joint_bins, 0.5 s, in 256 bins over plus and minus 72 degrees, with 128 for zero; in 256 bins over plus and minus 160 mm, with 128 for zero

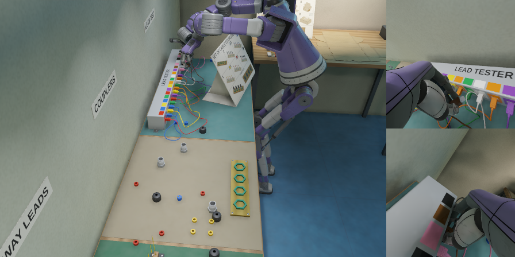R joints 112 3 -116 57 76 -94 137, 585 -91 52, -2 -1 -100, 17 -99 0, 9, tips 16 34 124, 23 61 126, 4 55 123, -10 40 66. L joints 131 38 -117 116 68 -97 138, 486 194 159, 1 1 -100, -50 -87 -1, 8, tips 15 -35 124, 24 -58 126, 7 -58 126, -10 -43 55. Torso joints 430. Base. Camera 3 1767 966, 22 -77 -60, -96 -27 -1

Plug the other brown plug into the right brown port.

138 137 127 152 133 123 140 67 128 128 128 128 129 127 129 132 128 128 128 128 128 128 128 129 128 127 129 0 128 128 128 128 128 128 128 128 128 128 128 128 128 128 128 128
